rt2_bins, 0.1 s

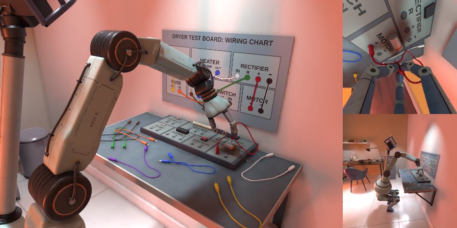R 551 -174 110, 17 -56 -81, 53 -64 55, 8, tips 0 -12 145, 10 5 146, -12 6 146. Base. Camera -222 -545 505, 71 61 -36, 66 -76 1

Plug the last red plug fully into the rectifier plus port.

0 142 133 124 126 115 111 255 128 128 128 128 128 128 128 128 128 128 128 128
